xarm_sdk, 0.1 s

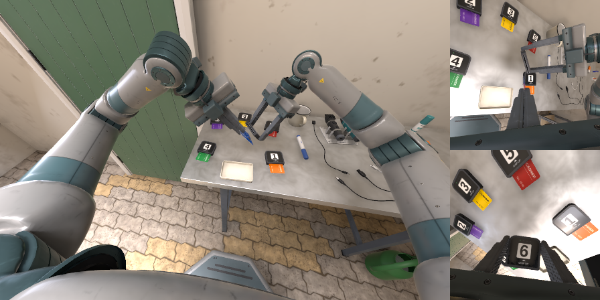R 606 -29 99, -9 39 -92, -80 -58 -17, 69. L 493 34 189, 31 -52 -79, 26 -76 60, 0. Camera 133 14 489, 66 12 -74, 18 -98 0
right.set_servo_cartesian([605.8, -29.1, 98.7, -169.3, 21.3, -50.2])
right.set_gripper_position(460)
left.set_servo_cartesian([492.8, 33.7, 188.8, 143.0, -5.9, 23.4])
left.set_gripper_position(0)

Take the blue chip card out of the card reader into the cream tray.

right.set_servo_cartesian([613.2, -16.2, 94.4, -167.1, 15.4, -42.4])
right.set_gripper_position(394)
left.set_servo_cartesian([464.4, 33.6, 148.6, 140.2, -2.4, 12.6])
